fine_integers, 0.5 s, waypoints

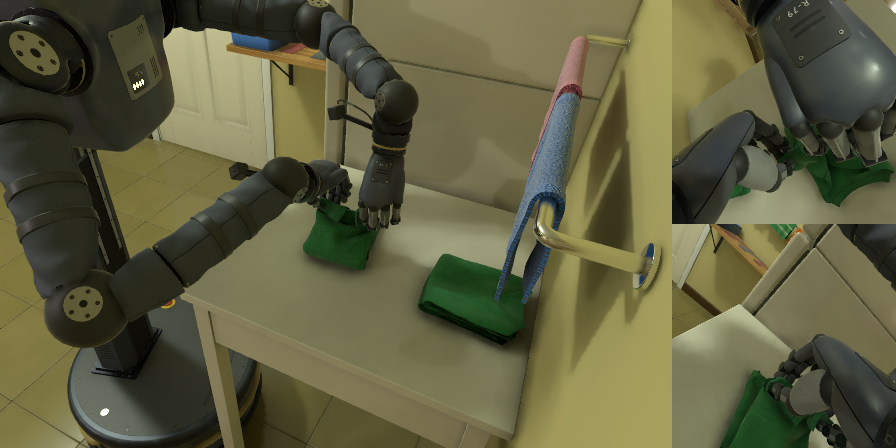R 460 -27 894, 15 33 -93, 21 91 35, 3, tips 17 41 123, 21 59 126, 4 58 125, -12 53 122, -28 54 109. L 559 -50 892, 4 35 -93, 13 93 35, 3, tips 15 -42 122, 21 -59 125, 5 -60 124, -12 -55 122, -28 -57 109. Base. Camera 571 -769 1422, -9 79 -61, 99 14 4
46016,-2692,89449,3538,29646,5267,258,1656,4084,12256,2080,5858,12600,378,5826,12488,-1215,5269,12201,-2787,5445,10912,55865,-4961,89219,2180,30627,5623,263,1539,-4164,12216,2077,-5901,12453,455,-5953,12439,-1244,-5510,12192,-2774,-5744,10893,0,0,0

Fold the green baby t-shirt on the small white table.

46562,-481,86900,3517,29502,5821,0,1652,5378,11769,2037,4827,12201,415,5446,12326,-1207,5222,12184,-2794,5438,10912,56365,-2839,86637,2165,30500,6124,0,1724,-5279,11781,2034,-5066,12165,465,-5666,12332,-1245,-5503,12194,-2763,-5788,10895,0,0,-1
